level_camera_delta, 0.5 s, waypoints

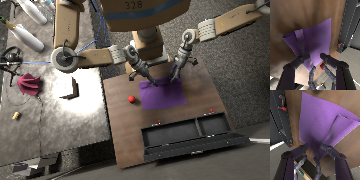R 12 734 283, 53 77 -35, -33 57 75, 27, tips 0 -22 146, 0 21 147. L 105 733 302, -35 77 -54, 0 -58 -82, 27, tips 0 22 146, 0 -21 146. Base. Camera 797, -13 94 31, 99 14 0

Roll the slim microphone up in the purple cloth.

R498521505498505499499t500500500i500500500 L499522501498505499499t500500500i500500500 B500500500
